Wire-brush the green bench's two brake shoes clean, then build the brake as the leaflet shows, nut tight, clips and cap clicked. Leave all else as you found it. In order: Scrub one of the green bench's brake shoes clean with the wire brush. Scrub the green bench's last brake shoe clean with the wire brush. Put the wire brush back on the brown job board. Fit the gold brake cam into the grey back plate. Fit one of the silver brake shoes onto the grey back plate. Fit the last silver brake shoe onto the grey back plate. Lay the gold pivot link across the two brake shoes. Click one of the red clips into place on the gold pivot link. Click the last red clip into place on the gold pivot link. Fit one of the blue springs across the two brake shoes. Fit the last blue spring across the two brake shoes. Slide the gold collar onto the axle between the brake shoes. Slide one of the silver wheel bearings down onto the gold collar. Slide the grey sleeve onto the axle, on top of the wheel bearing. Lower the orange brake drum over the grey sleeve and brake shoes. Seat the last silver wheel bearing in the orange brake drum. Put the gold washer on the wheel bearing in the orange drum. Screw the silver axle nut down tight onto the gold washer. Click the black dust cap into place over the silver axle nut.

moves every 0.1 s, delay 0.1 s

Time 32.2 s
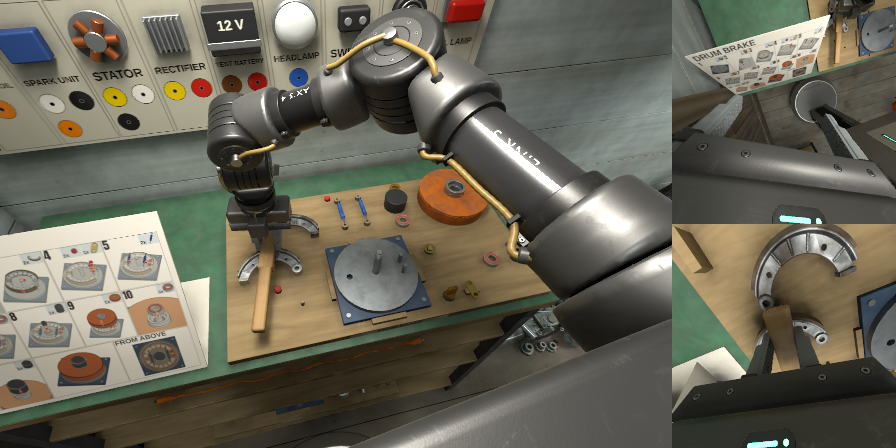C550 R464643351500600500600500504029e521546341 L396538282509597520596496474110e379480203 E482550

R471502474
R485502480
R498502496
R508502511
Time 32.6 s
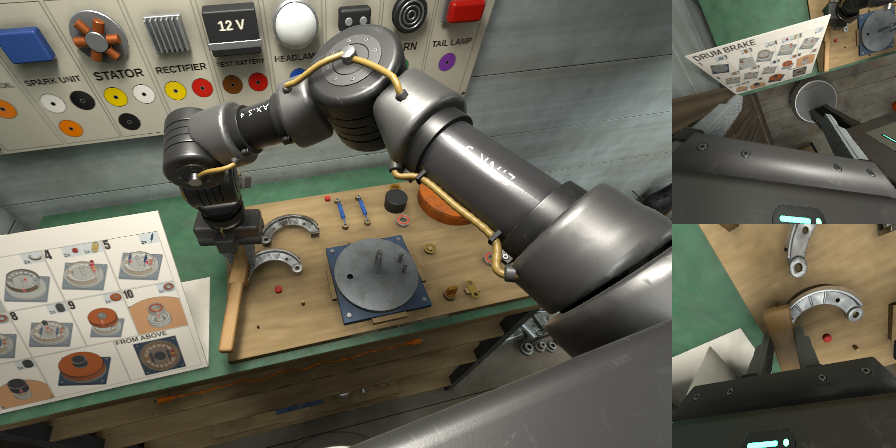C550 R454643343500600500600500504029e510548336 L396538282509597520596496474110e380480203 E482550

R522502522
R534502526
R545502518e539493520
R548502506
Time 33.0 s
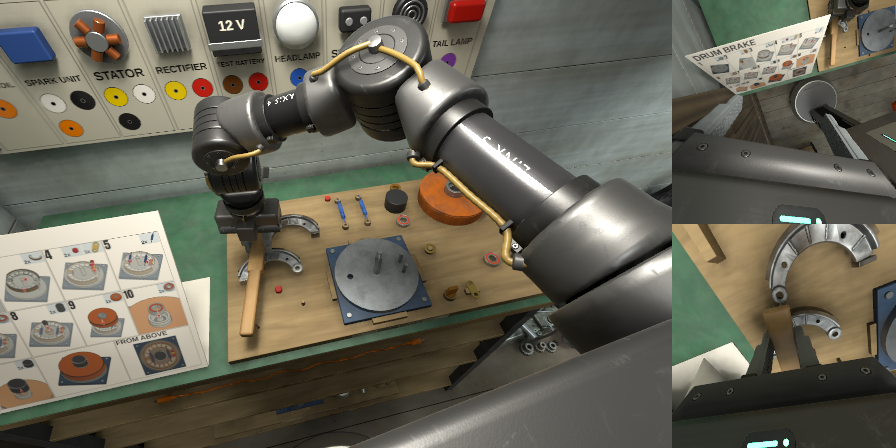C550 R464643351500600500600500504029e517547340 L396538282509597520596496474110e380480203 E482550

R539502496
R526502492
R513502494
hold
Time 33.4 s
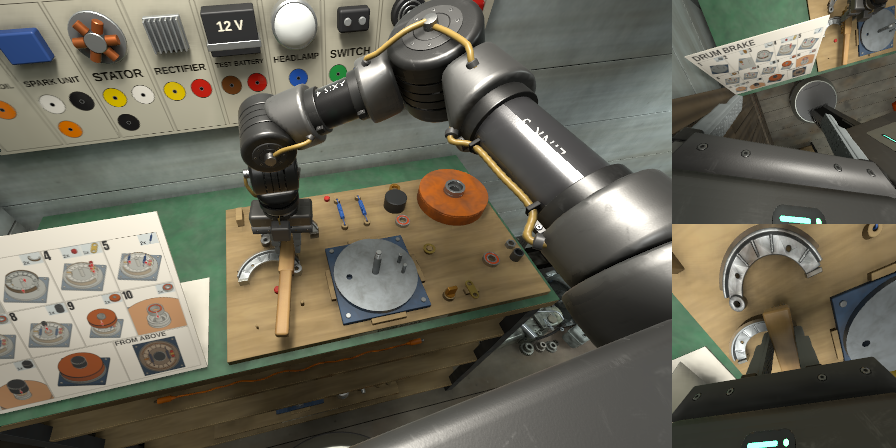C550 R478643350499600500600501504029e531545346 L396538282509597520596496474110e379480203 E482550

hold
hold
R499494503
R495486507
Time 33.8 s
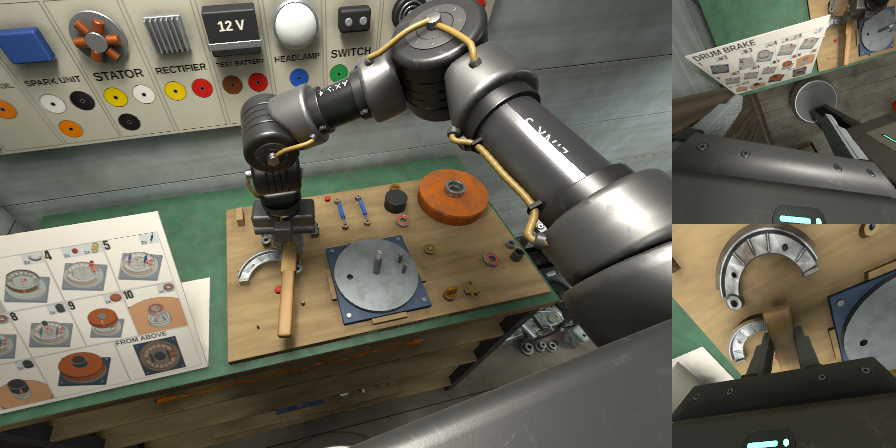C550 R478643349500600500600500504029e532544346 L396538282509597520596496474110e379480203 E482550

R487485516
R481491523
R476495529500501500500
R474497531
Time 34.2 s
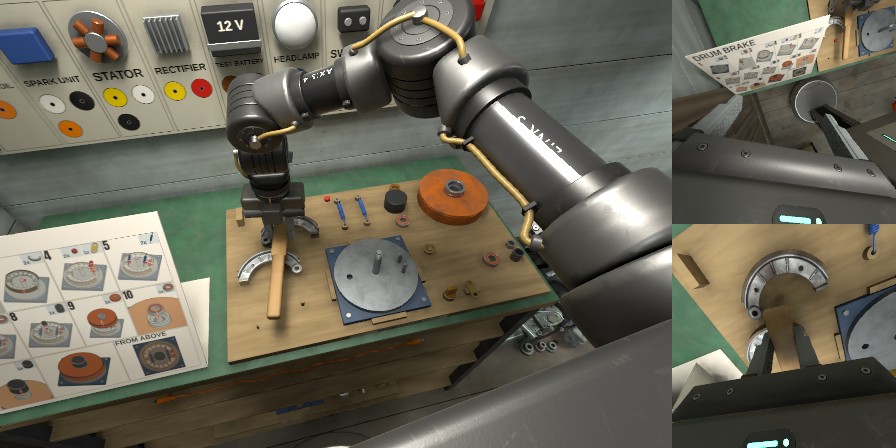C550 R472638357500600499600500504029e528542344 L396538282509597520596496474110e379480203 E482550

R478498526
R484498520
R491499512
R495499506
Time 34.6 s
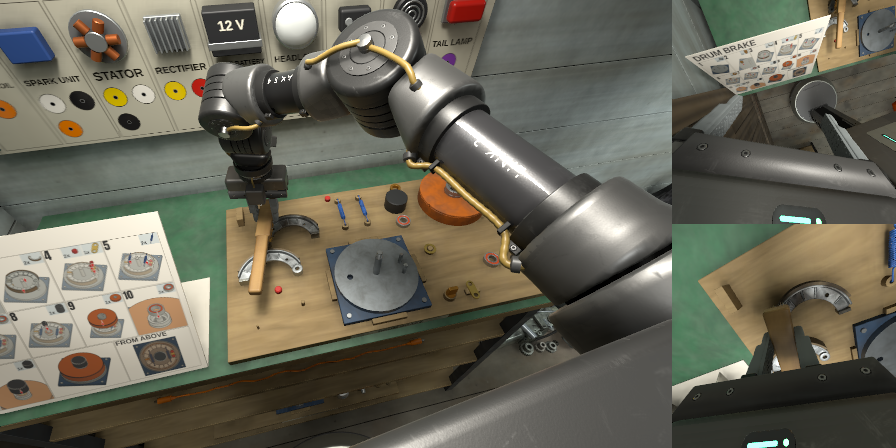C550 R464638367500600499600500503029e515545338 L396538282509597520596496474110e380480203 E482550

hold
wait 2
R500500500
hold
hold
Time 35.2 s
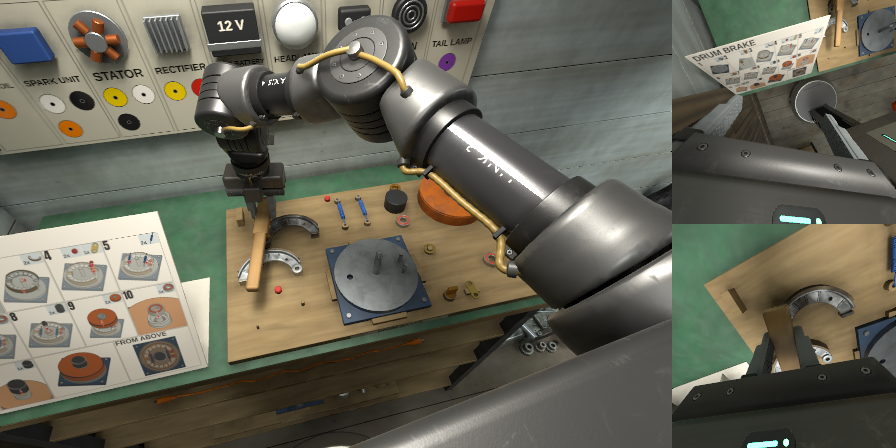C550 R463638368500600500600500503029e513546337 L396538282509597520596496474110e380480203 E482550

hold
R500503500
R500507501
R500511501
R500512501
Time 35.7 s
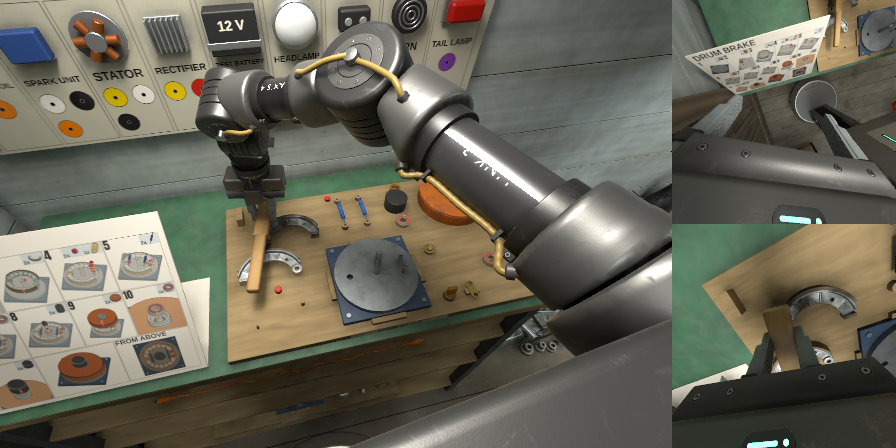C550 R463640369500600500600500504029e512548337 L396538282509597520596496474110e379480203 E482550

R500511500
R501507501
R505503507
R512502514
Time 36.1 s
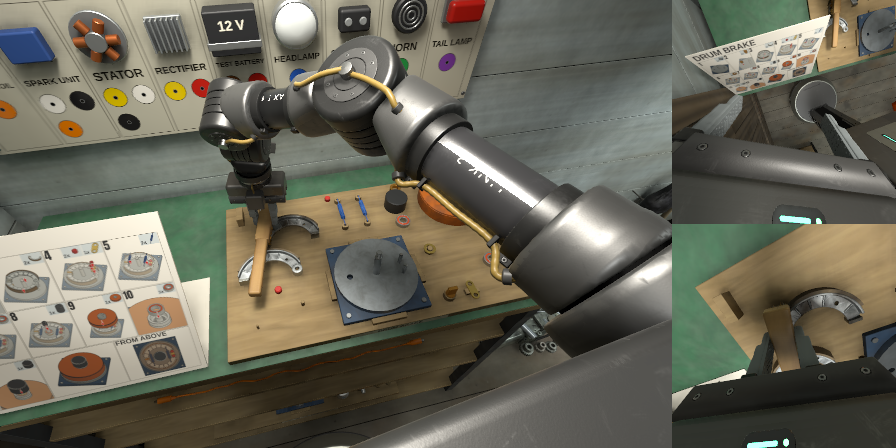C550 R463643369500600500600500504029e511551337 L396538282509597520596496474110e380480203 E482550

R526502520
R539502520
R548502510
R548502497e550486520
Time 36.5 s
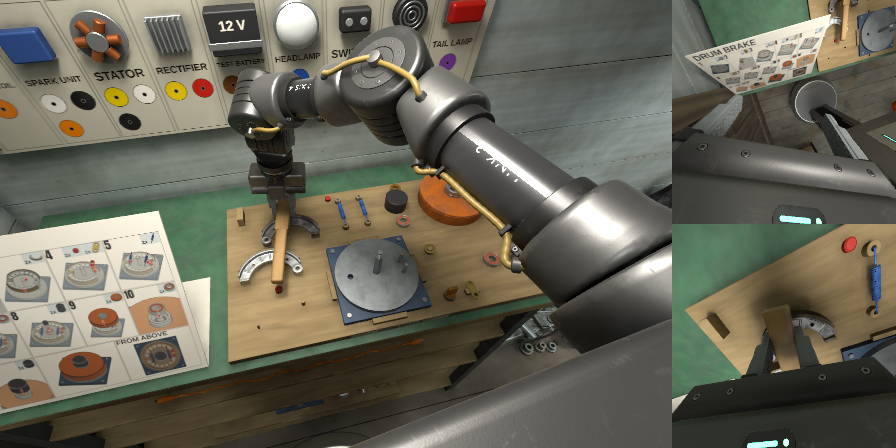C550 R475643377500600500600500504029e519550341 L396538282509597520596496474110e380480203 E482550

R537502489
R523502488
R505502496
R490502506
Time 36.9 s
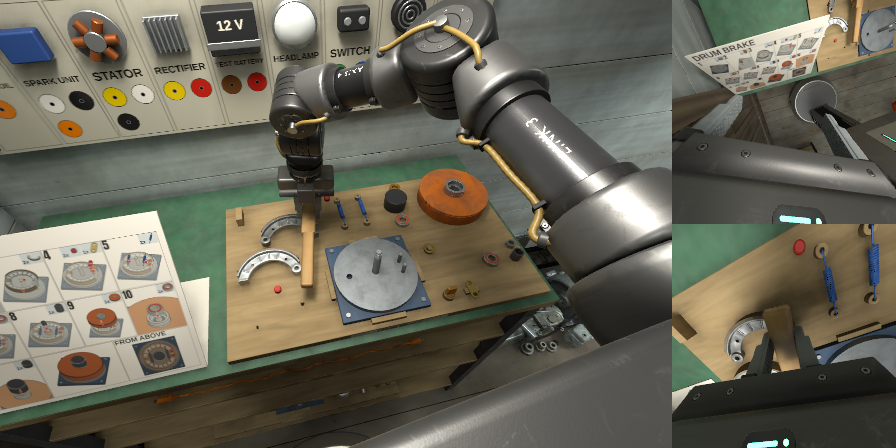C550 R487643373499600500600501503029e536545347 L396538282509597520596496474110e379480203 E482550

R471502511
R459502509
R454502496
R455502484
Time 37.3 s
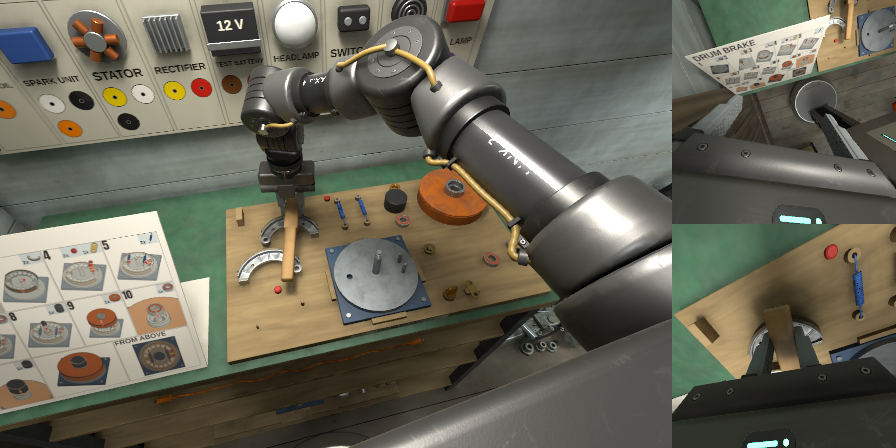C550 R475643376500600499600500503029e523548343 L396538282509597520596496474110e380480203 E482550

R467502480
R482502483
R498502496
R509502509
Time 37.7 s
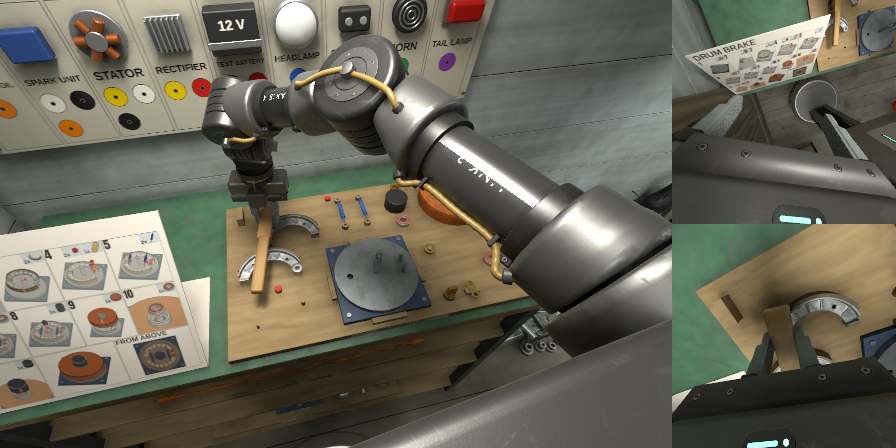C550 R463643370500600500600500503029e512551337 L396538282509597520596496474110e380480203 E482550

R525502519
R539502520
R548502510
R549502498
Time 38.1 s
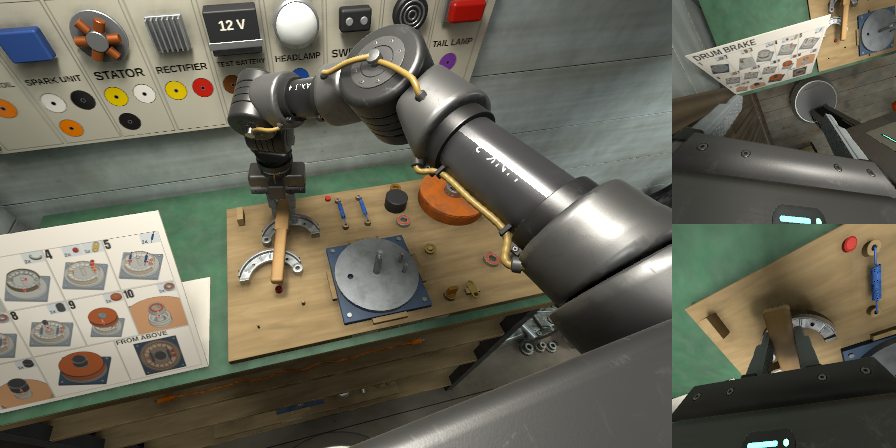C550 R475643377500600500600500504029e519550341 L396538282510597520596496474110e380480203 E482550

R538502489
R523502488
R504502497
R489502507
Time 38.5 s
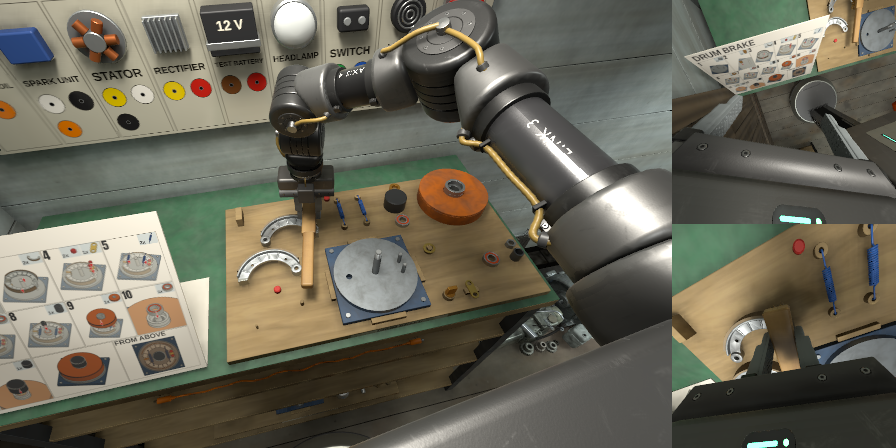C550 R487643373499600500600501503029e536546348 L396538282509597520596496474110e379480203 E482550

R471502511
R459502509
R454502496
R456502484
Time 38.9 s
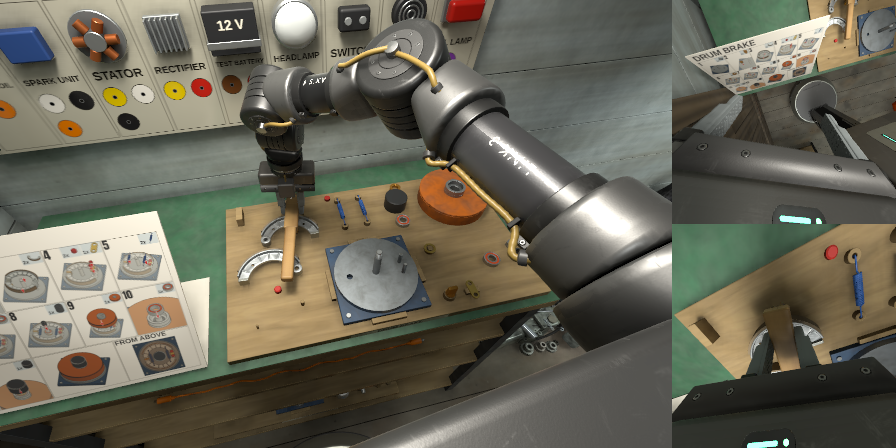C550 R475643377500600499600500503029e523549343 L396538282509597520596496474110e380480203 E482550

R467502480
R482502483
R497502496
R510502510
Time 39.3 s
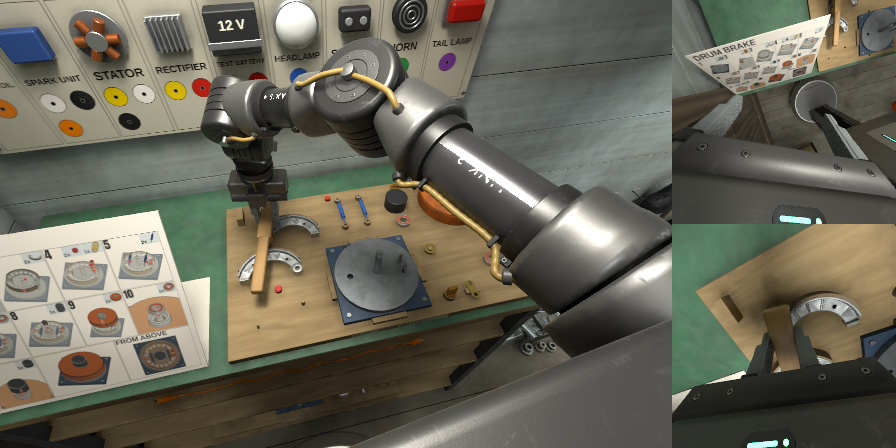C550 R463643370500600500600500504029e512551337 L396538282509597520596496474110e380480203 E482550

R526502519
R539502519e533491518
R547502509
R547502497
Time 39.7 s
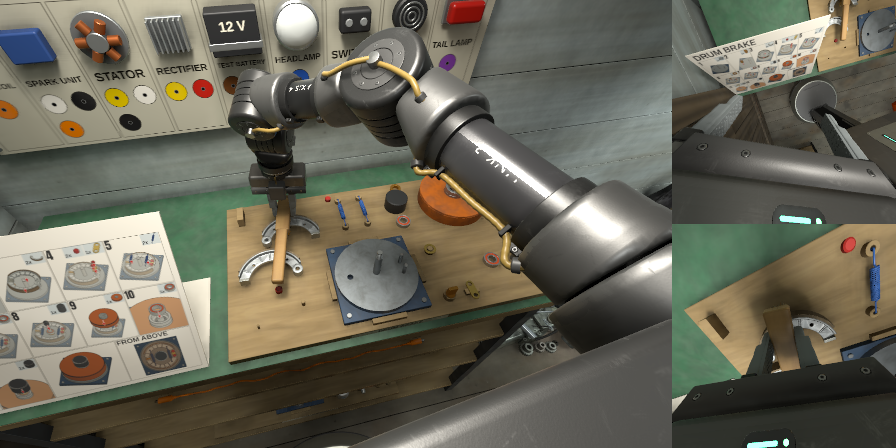C550 R475644377500600500600500504029e519551341 L396539282509597520596496474110e380481203 E482550

R537502489
R522502488
R504502497
R489502507
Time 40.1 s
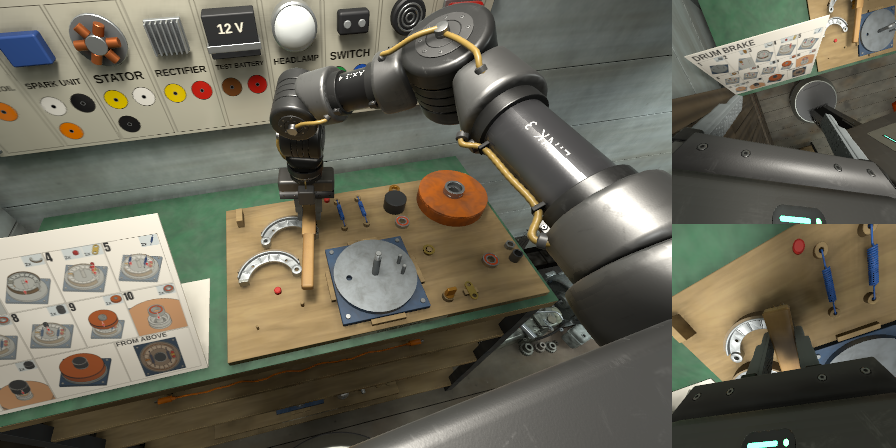C550 R487644373499600500600501504029e536547348 L396539282509597520596496474110e378481203 E482550

R471502512
R458502509
R453502496
R456502484
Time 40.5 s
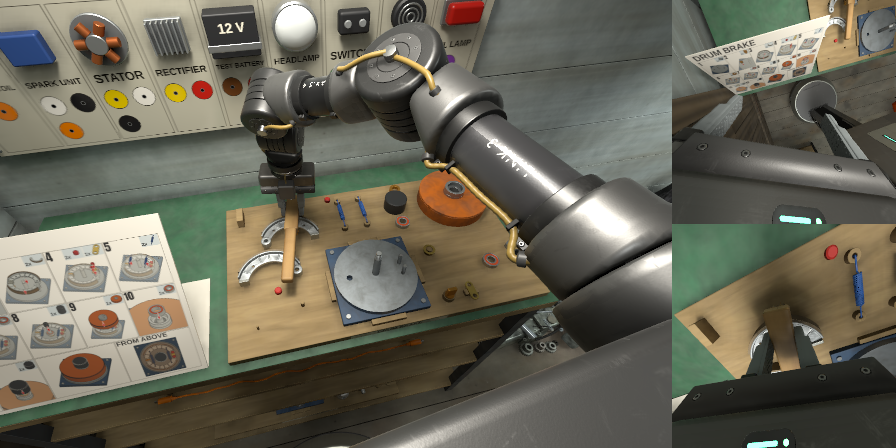C550 R475644376500600499600500503029e523550343 L396539282509597520596496474110e379480203 E482550

R467502480
R482502483
R497502496
R509502509
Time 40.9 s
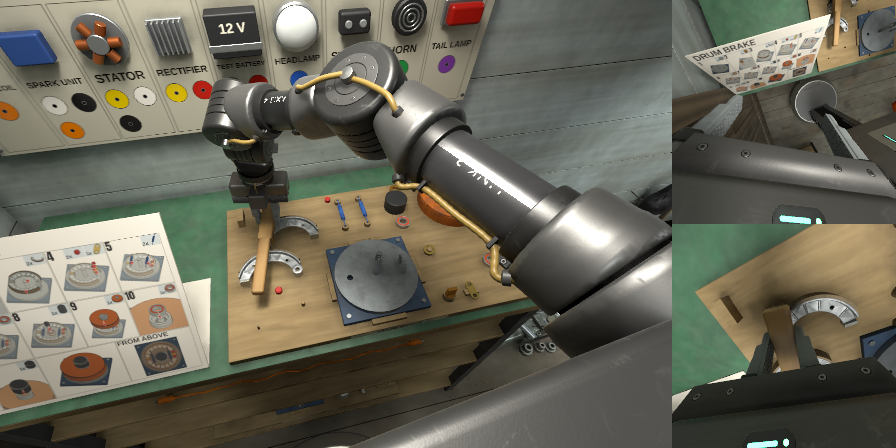C550 R463644370500600500600500504029e512552337 L396539282509597520596496474110e379481204 E482550

R525502518
R538502520
R547502510
R547502497
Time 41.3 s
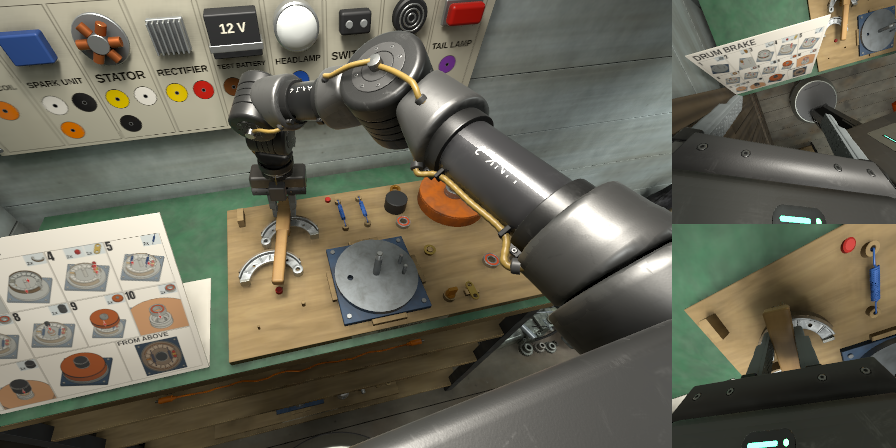C550 R475644377500600500600500504029e519551341 L396539282510597520596496474110e379481203 E482550

R537502489e543489515
R522502488
R504502496
R489502507
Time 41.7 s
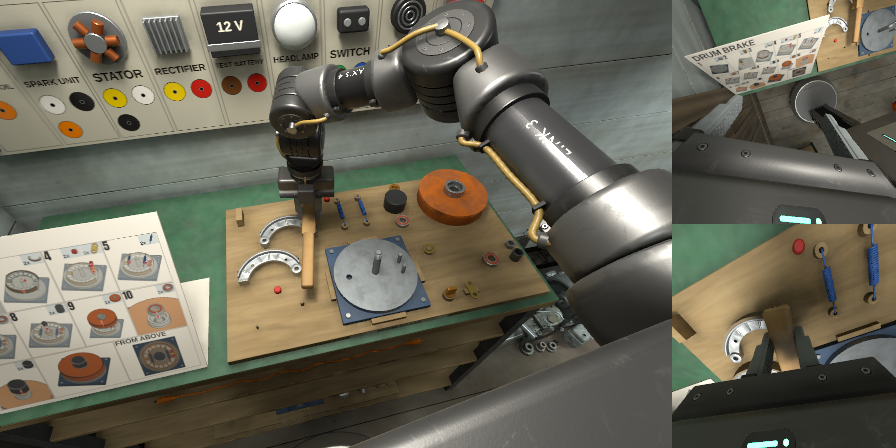C550 R487643373499600500600501503029e536546348 L396538282509597520596496474110e379480203 E482550

R471502512
R458502509
R453502497
R455502484
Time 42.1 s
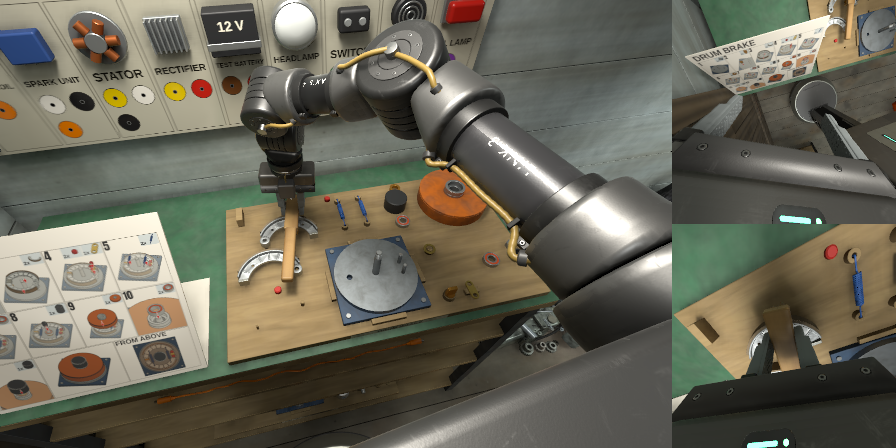C550 R475644376500600499600500503029e523549343 L396538282509597520596496474110e379480203 E482550

R466502480
R481502482
R492502489
hold
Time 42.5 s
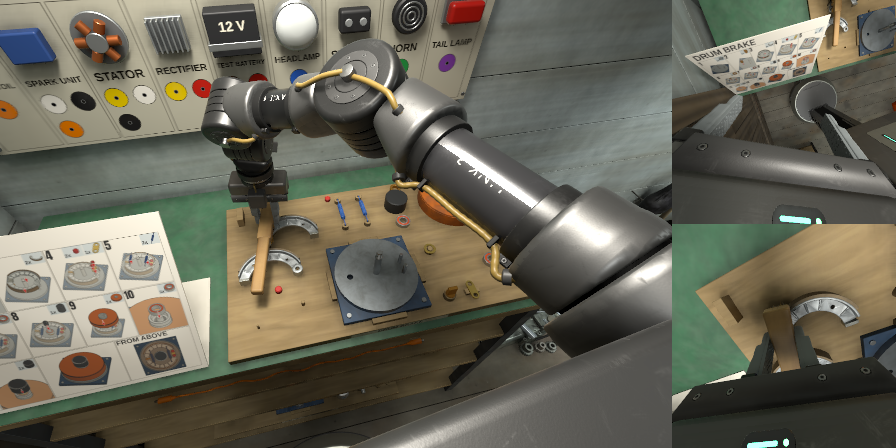C550 R463644370500600500600500503029e512552337 L396538282509597520596496474110e379480203 E482550

hold
hold
R503493501500501500500
R506486505500504500500
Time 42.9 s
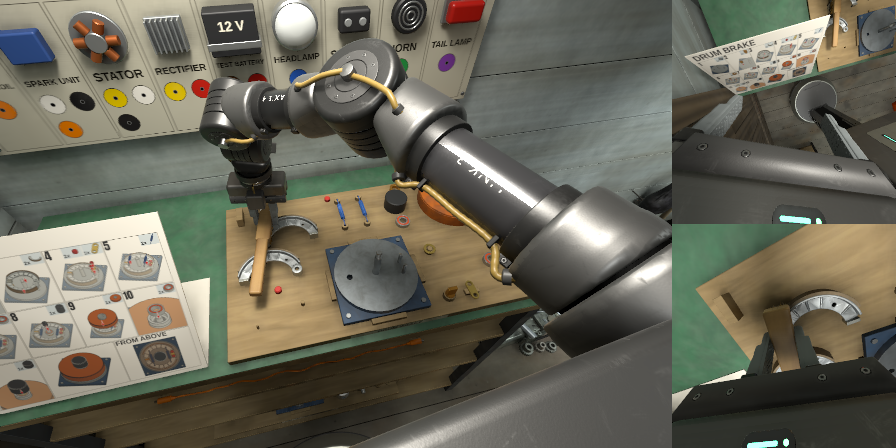C550 R463643369500600500600500503029e511551337 L396538282509597520596496474110e379480203 E482550

R510487509500515500500
R511493510499526500500
R513498512499532499500
R514499514500532499500
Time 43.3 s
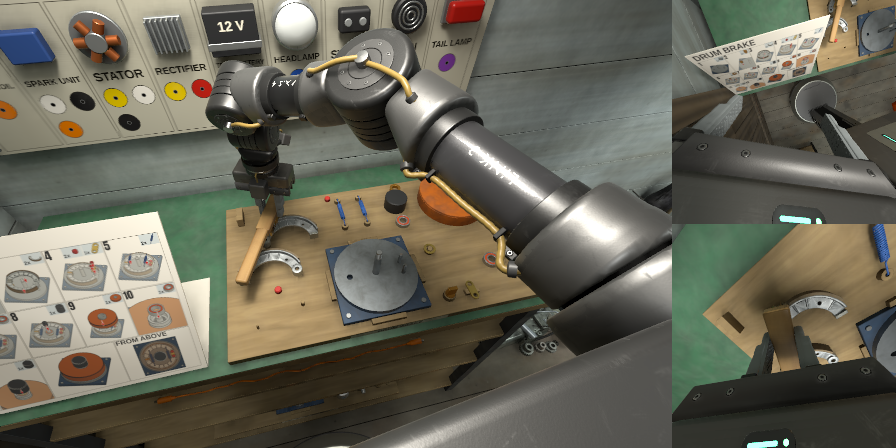C550 R467639373500600499597500476029e514550338 L396538282509597520596496474110e379480203 E482550

R516500514500531500500
R517500515500531500500
R517500516500532500500
R517501515500533500500e507502504
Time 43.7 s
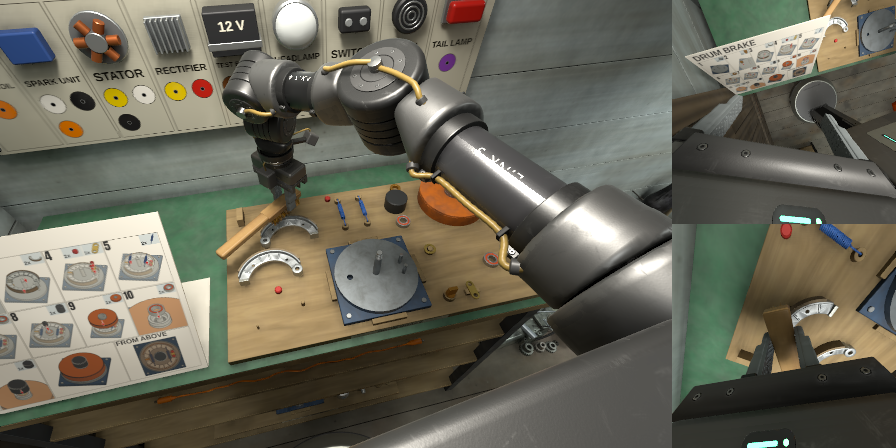C550 R474639379500600500576500435029e518553340 L396538282509597520596496474110e379480203 E482550

R515502514500531500500e506502503
R514502513500530500500e504504502
R514507512500528500500e502507501
R513512512500523500500e498512500
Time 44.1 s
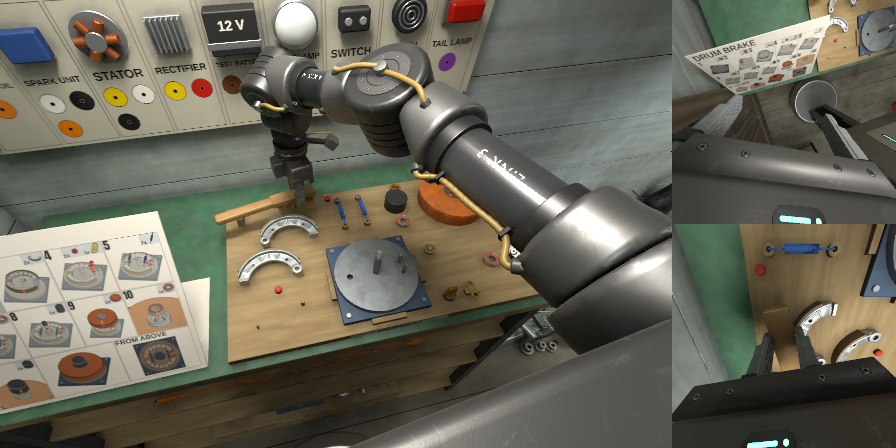C550 R480640385500600500538500408029e520555341 L396538282509597520596496474110e380480203 E482550

R508518508500513500500e494518496
R503522503e494518496
R500516501e495512496
R500510499e496509498
